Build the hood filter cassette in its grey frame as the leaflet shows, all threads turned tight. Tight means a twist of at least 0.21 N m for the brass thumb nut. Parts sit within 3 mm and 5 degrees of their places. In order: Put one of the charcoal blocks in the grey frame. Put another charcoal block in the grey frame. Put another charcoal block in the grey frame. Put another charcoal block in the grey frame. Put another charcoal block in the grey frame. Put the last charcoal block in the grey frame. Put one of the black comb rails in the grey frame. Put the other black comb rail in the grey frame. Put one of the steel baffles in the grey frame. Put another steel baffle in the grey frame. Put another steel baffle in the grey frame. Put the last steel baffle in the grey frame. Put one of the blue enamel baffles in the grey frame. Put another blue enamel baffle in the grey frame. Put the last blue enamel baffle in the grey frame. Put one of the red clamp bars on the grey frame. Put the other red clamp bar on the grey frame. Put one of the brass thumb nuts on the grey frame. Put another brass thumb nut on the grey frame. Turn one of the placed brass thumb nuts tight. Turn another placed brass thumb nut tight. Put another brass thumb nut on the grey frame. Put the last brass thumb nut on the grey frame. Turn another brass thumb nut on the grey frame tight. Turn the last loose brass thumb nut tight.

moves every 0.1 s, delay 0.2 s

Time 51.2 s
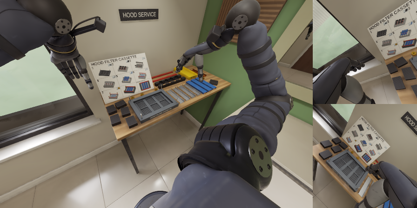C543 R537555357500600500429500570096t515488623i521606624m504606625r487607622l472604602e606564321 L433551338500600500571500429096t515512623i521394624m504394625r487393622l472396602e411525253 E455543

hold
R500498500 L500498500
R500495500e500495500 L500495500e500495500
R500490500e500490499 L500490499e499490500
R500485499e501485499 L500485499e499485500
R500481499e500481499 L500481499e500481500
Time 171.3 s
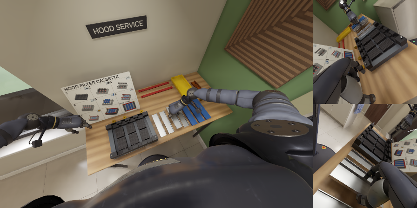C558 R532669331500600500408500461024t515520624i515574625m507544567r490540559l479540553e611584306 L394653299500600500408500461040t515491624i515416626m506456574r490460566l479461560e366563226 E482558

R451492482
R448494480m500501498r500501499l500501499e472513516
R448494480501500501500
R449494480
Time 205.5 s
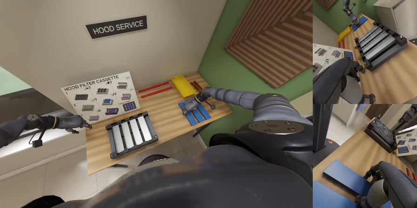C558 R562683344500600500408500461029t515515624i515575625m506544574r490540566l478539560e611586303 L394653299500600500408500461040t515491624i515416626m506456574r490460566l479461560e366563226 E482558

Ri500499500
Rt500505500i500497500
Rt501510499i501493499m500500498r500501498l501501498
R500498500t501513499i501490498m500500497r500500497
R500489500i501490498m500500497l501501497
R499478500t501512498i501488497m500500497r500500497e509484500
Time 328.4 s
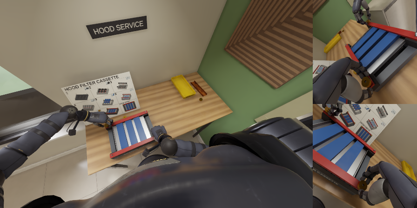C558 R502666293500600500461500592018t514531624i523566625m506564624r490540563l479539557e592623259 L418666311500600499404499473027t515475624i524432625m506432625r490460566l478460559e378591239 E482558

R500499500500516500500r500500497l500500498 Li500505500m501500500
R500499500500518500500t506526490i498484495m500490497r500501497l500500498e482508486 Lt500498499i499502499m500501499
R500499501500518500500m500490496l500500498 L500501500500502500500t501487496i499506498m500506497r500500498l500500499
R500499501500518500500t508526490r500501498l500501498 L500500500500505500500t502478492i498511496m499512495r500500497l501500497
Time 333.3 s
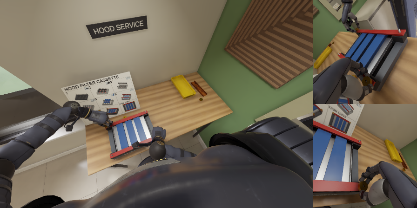C558 R501666293499600500509500600017t510531623i525562625m506564625r490541557l478541552e577629245 L418666312500600501400500510016t521468624i524436625m504438625r491459557l479460552e382592245 E482558

R503499500500514500500t513526490i496488496m499487494r500501499 L501499497500513501500t492475489i497516494r499498499l500499499
R503500500500509500500 L500499497499510501500
R503500500500505499500t514527489r500501499
Lt490475490i497517494m502509496
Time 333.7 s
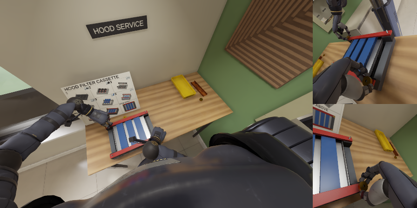C558 R501666293499600500531500595017t510531623i525561625m506564625r490542556l478542551e569630240 L419666312501600501405500530016t521468624i524436626m504439624r490459556l479459551e384591251 E482558

L500499497500501500500
Rt514527489i496488495
hold
R501500499500500500500 L501499499500500500500t490474489i498517494
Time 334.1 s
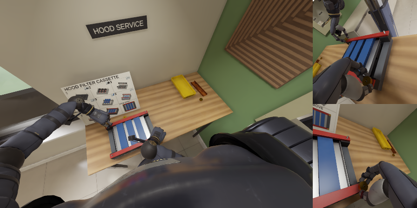C558 R501666293500600500536500593017t511531623i525561625m505564625r490543556l478542551e567630239 L418666312500600500407500536017t520468624i523435625m505438625r490457556l478458551e384592252 E482558

hold
Rt513527489
hold
R501500499500500500500 L501499499500500500500
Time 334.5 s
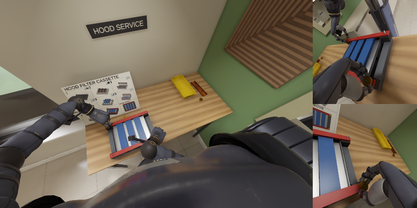C558 R501666293500600500535500593017t513531624i525562625m505565625r490543556l478542551e567630239 L418666312501600500406500535017t518469624i524435625m505438625r490457556l478458551e384592252 E482558

Lt490474489m501509496
hold
hold
R502500500500502500500t510521492i497489496m500489495 L501499498t495479493i498514496m500507497
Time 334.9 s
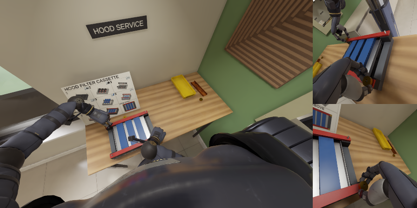C558 R501666293500600500535500594018t514531624i525562625m505565625r490543556l478542551e567630240 L418666312501600500406500534017t517469624i524435625m505438625r490457556l478458551e384592252 E482558

R504500500t504508498i499496499m500496499 L501499497500502501500t497492498i499505499m500503499
Rt500499500i500501500m500501500 L500500496t500501500i500499500m500499500
Rt500498500i500502500m500502500 L500500497t500502500i500498500m501498500
R503500500t500498500i499503500m500504500 Lt500503500i500497500m501497500
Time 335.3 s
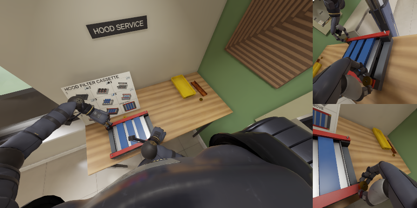C558 R501666293500600500536500593019t514530624i525562625m505565625r490543556l478542551e567630239 L419666312500600501406500535018t516470625i525435626m504438625r490457556l478458551e384592252 E482558

Rt500498500i500503500m500505501 L500500498500501500500t500503500i500496500m500497500
Rt501494500i499507500m500506500r500499502l500499501 L500500499500501500500t499507500i499494500m500493500r500501502l500501501
Rm501503500r500498506l501498505 Li499496500m501494500r500502506l501502505
Ri499504500r500499505l500499504 Lt499504500r500501505l500502504
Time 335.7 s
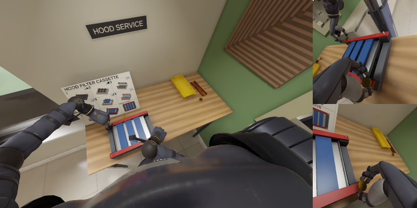C558 R501666293500600500536500593027t514526624i525567625m505569625r490543556l478542551e567630240 L418666312500600500407500536027t517474625i525431626m505434625r490457556l478458551e384592252 E482558

Rt500499500r500499503l501498504 Lr500501503l501502506
R500499500r500498503l501498503 L500499500r500500502
Rr500498504l501499503e499504500 Lt499499500r500500502l501500504e498502500
R500499500e498509500 L500499500r500500502l500500502e497505499
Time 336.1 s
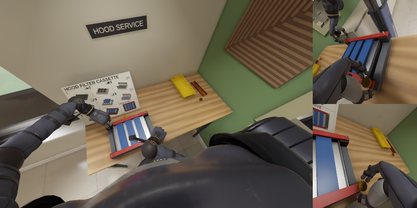C558 R501666293500600500537500593035t515522624i524572625m506572625r490541561l478539556e567630239 L418666311500600500407500536036t516479625i524428626m506428625r490459561l479461556e384592252 E482558

Re498514500 Lr500500502e496508498
Rr500501501l500500501e496517501 Lr500500502e495509498
Re495519501 Lr500500502e494510498
Rr500501501l500500501e495519502 Le495511498
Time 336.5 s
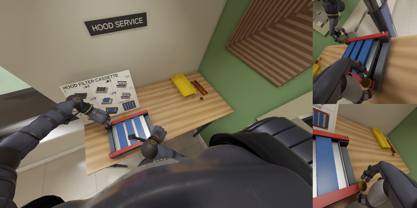C558 R502662293500600500536500593035t515522624i524572625m506572625r490539565l479539558e566629240 L418662311500600500407500536035t515478625i524428626m506428625r490459564l478461559e383589251 E482558

Re494519502 Lr500501501e495511498
Re494518502 Le496510499
Re495515502 L499500500e497509499
R500500499e496511501 L500501500e498507500
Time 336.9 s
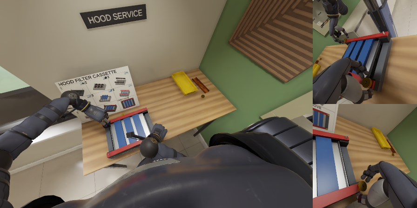C558 R501654293500600500537500593035t515522624i524572625m506572625r490540566l479539559e564629240 L418654312500600500407500536035t515478625i524428626m506428625r490460566l478461559e380586250 E482558

R500501499e498506500 Le499504500
hold
hold
L500500500
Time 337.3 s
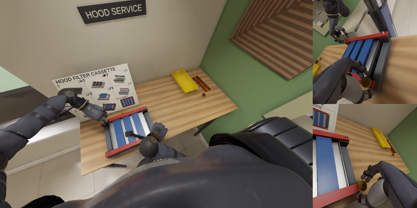C558 R501650293500600500536500593035t515522624i524572625m506572625r490540566l479539559e562631241 L418650311500600500407500536035t515478625i524428626m506428625r490460566l478461559e379585250 E482558

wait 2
L500501500
R500501500e502497500 Le501498501
Re504492499 Le502495501
Re505487498 Le503493501
Re506484498 Le504491502
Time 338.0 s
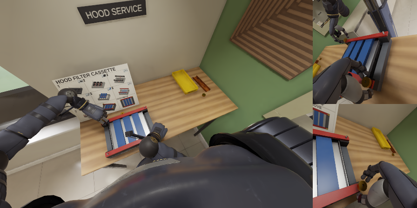C558 R501651293500600500536500593035t515522624i524572625m506572625r490540566l479539559e563631241 L418651312500600500407500536035t515478625i524428626m506428625r490460566l478461559e379585250 E482558

Re506481498 Le505490502
Re506480498 Le506489502
Re506481499 Le505489502
Re505483499 Le505490502
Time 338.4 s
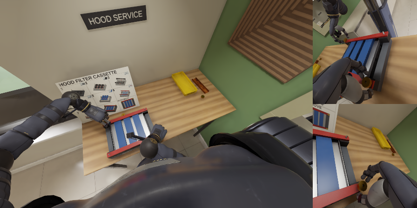C558 R501657293500600500536500593035t515522624i524572625m506572625r490540566l479539559e565630240 L418657311500600500407500536035t515478625i524428626m506428625r490460566l478461559e381588251 E482558

Re503486499 Le504492502
R500499500e502489499 L500499500e503494501
Re501493500 Le502496501
hold
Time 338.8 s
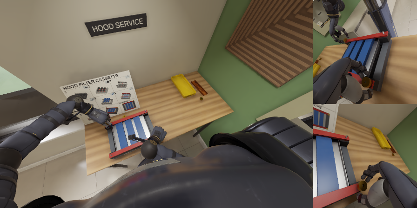C558 R501664293500600500537500593035t515522624i524572625m506572625r490540566l479539559e566630240 L418665311500600500407500536035t515478625i524428626m506428625r490460566l478461559e383591252 E482558

hold
R500495500 L500494500
R500490501 L500488500
R500486505500499500500 L500480500
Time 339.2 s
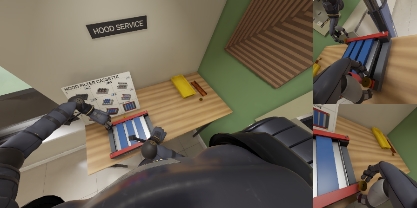C558 R501666293500600500536500593035t515522624i524572625m506572625r490540566l479539559e567630240 L418666312500600500407500536035t515478625i524428626m506428625r490460566l478461559e384592252 E482558

R500484511500497500500m500501500 L500475502500499500500t500501500m500499500
R499487524500494500500 L499479511500494500500
R498492536500491500500 L499488519500490500500
R497496547500488500500e502504537 L502498525499486500500
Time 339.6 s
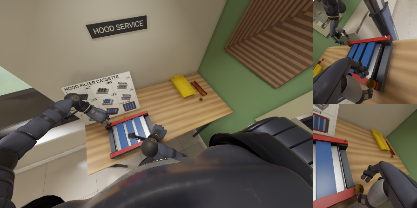C558 R501660296500600501535500594035t515522624i524572625m506572625r490540566l479539559e566630241 L418658312500600501407500536035t515478625i524428626m506428625r490460566l478461559e381589251 E482558

R498499553500487500500e505502542 L506505526499484500500
R503501552500486500500e511498538 L514511521500483500500
R510501546500486500500e518495533 L520514515501483500500
R519502540501486500500e528492527 L523516511501483500500
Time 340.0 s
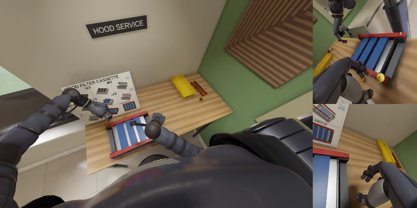C558 R500658312500600500521500598036t515522624i524572625m506573625r490540566l479539559e566632256 L418656320500600499402500520036t515479625i524428626m506428625r490460566l478461559e384589255 E482558

R527503535501486501500e536488522 L525517510501483500500
R536505531500486501500e545483516 L526518511500483500500
R543507527500487500500e550478512 L525519511500483500500
R548508524500487500500 L524518511501484500500
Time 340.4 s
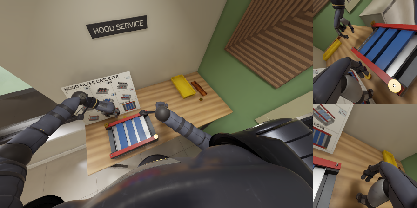C558 R507659334500600500497500600036t515522624i524572625m506573625r490540566l479539559e577628269 L428663328500600500400500490036t515479625i524428626m506428625r490460566l478461559e387594256 E482558

R550507522500486500500 L521515509501486500500
R549506521500486500500 L516510507500490500500
R549507522500486501500 L509506504500493500500
R549508522500486501500 L504503502
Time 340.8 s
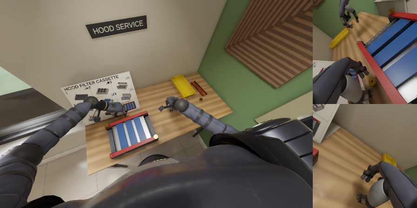C558 R525662343500600500479500598036t515522624i524572625m506573625r490540566l479539559e599617273 L438670332500600500405500469036t515479625i524428626m506428625r490460566l478461559e392599256 E482558

R549507523500487500500 L501501500
R548507522500487500500
R548506522500486501500
R546506521500487501500
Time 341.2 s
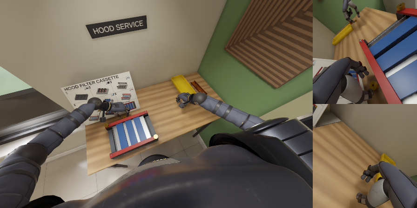C558 R549666355500600500456500590036t515522624i524572625m506573625r490540566l479539559e616599279 L441673334500600500408500461036t515479625i524428626m506428625r490460566l478461559e393600257 E482558

R543506520500488500500
R541506518500489500500
R539505518500489500500
R539505518500489500500
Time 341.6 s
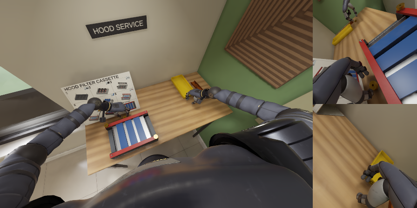C558 R570669364500600500439500579036t515522624i524572625m506573625r490540566l479539559e623584286 L441673334500600500408500461036t515479625i524428626m506428625r490460566l478461559e393600257 E482558

R541505519500488500500
R540506518501488500500
R530505514501490500500
R519503508500494500500
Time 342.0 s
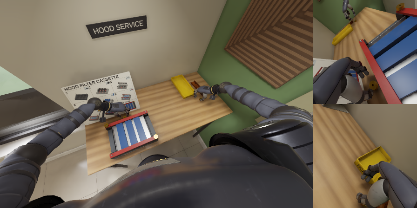C558 R588671373500600500427500568036t515522624i524572625m506573625r490540566l479539559e619588290 L441673334500600500408500461036t515479625i524428626m506428625r490460566l478461559e393600257 E482558

R509501504500497499500
hold
hold
L500500500
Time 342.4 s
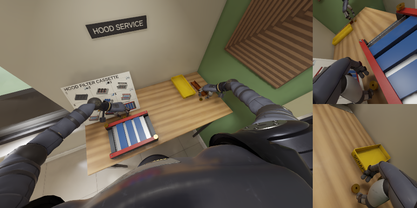C558 R597673377499600500420499560036t515522624i524572625m506573625r490540566l479539559e614592294 L441673334500600500408500461036t515479625i524428626m506428625r490460566l478461559e393600256 E482558

L500501500
R499503499 L499504501
R498507499 L498508501
R499513499 L498512500501500500500
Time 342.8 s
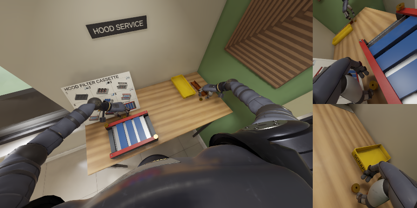C558 R597673378500600500420500560036t515522624i524572625m506573625r490540566l479539559e614592294 L441673334500600500408500461036t515479625i524428626m506428625r490460566l478461559e393600257 E482558

R499516500 L499515500e504504502
R499516500 L500516500
R500514500 L501514500
R501510500 L501510499
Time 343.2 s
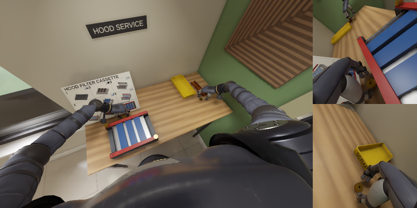C558 R597678377500600500420500560036t515522624i524572625m506573625r490540566l479539559e611595295 L441678334500600500408500461036t515479625i524428626m506428625r490460566l478461559e395601257 E482558

R500506500t500504500i500495500m500496500 L500506499t500494500i500506500m500505500
R500502499500501500500
Rt500504500i500495500m500496500 L500500500500499500500t500494500i500506500m500505500
R500500500t500504500i500495500m500496500 Lt500495500i500506500m500505500
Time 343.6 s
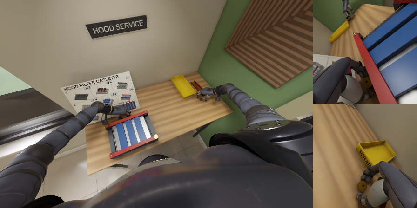C558 R597682377500600500420500560034t515522624i524571625m506572625r490540566l479539559e608597297 L441682334500600500408500461034t515478625i524429626m506428625r490460566l478461559e397603258 E482558

Ri500495500m500496500 L500500500500500500500t500495500i500506500m500505500
Rt500503500i500495500m500496500 Lt500500499i500502499m500505500
Rt500499500i499500500m500496500 Lt500496499i500503499m500501500
Ri500501500m500495500 Lt501491498i499504499m500502499r500499499l501500499
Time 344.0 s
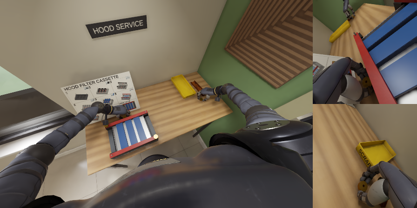C558 R597682377500600500421500561023t515527624i524564626m506566625r490540566l479539559e608598297 L441682334500600500408500461022t515472625i524436626m506435625r490460566l478461559e397603258 E482558

Rt500504499i500497499m500499499 Lt501486497i499506499m500503498r500500497l501500497
Rt501510498i500494499m500499499r500500498l500501498 Lt501486496i499507498m500505497
Rt500509498i499496499m500500499r500500497l501500497 Li499508498m500506498r500500497
Rt500507499l501500497 L500498500r500500497l501499497
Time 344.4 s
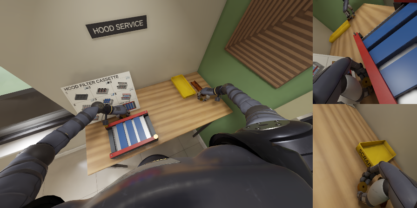C558 R597682377500600500421500561023t515526624i524564626m506563626r490540566l479539559e608598297 L441682334500600500408500461021t515472625i524436626m506435626r490460565l479461559e397603258 E482558

Rt501507499i499496499m500497499r500500497l501500497 L500490500t502488497
Rr500500497 L499480500r500500497
Rt501508498i500495499m500496499l500500498 L499467499500499500500r500499497l500500498
Rr499500497l500500498 L500458496500498500500
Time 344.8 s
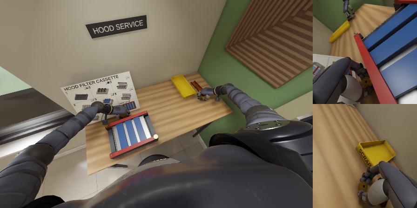C558 R597683377500600500421500561021t514528624i524563625m506565625r491540562l479539556e608598296 L441681334500600500408500461020t514471624i524437626m506435625r490460561l479460555e396603257 E482558

Rt501509498l500501498 L500460491500495500500
Rr500501497l500501498 L499469485499492500500t502487497r500499498l500499499e478483484
Ri499495499r500501498 L498479478499488500500
Rm500495498l500501499 L498487473500485500500
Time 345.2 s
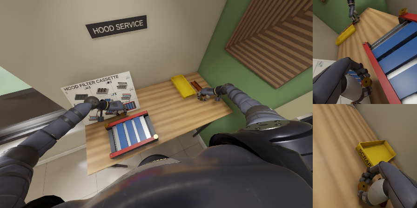C558 R597682377500600500421500561020t515528624i524562626m506564625r490540559l479540553e608598296 L441665332500600501410500457020t515471624i524437626m506436625r490459558l479460553e388597254 E482558

Rt502509498i499494498r500501499l500501499 L499493468500483500500r499499499l500499499
L498494467500482499500
Rt502510497r500501499l500501499 L498495467500481499500
Rt501511497r499501499 L499495467499481500500
